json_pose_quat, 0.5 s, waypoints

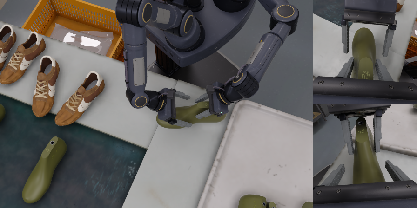R 318 -390 108, 52 58 -62, 74 -67 -1, 102. L 348 -358 129, -43 -48 -76, -74 67 0, 53. Camera 759 -879 1534, -34 27 -90, 68 73 -4
{"right": {"position": [0.318, -0.390, 0.108], "rotation": [0.179, -0.824, -0.363, -0.396], "gripper": 0.102}, "left": {"position": [0.348, -0.358, 0.129], "rotation": [0.314, 0.381, -0.858, 0.138], "gripper": 0.053}}

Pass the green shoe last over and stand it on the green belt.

{"right": {"position": [0.339, -0.366, 0.082], "rotation": [0.180, -0.823, -0.362, -0.400], "gripper": 0.062}, "left": {"position": [0.348, -0.358, 0.130], "rotation": [0.315, 0.381, -0.858, 0.139], "gripper": 0.044}}
